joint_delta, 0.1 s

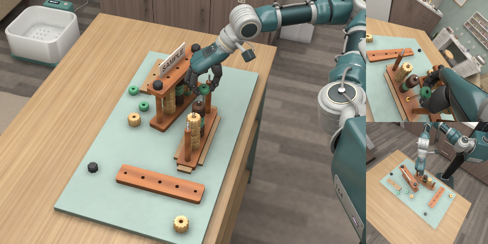R joints 76 128 -75 126 99 -51 -1, 299 -459 175, 0 0 -100, 100 0 0, 26, tips 15 26 124, 24 67 125, 6 68 125, -11 43 56, -22 42 51. Torso joints 627. Base. Camera 553 494 1064, -14 -68 -72, -98 20 0

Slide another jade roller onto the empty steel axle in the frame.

R497499475502485523500485t500512497i499495499m500493498r500500500l501500501 B500500500
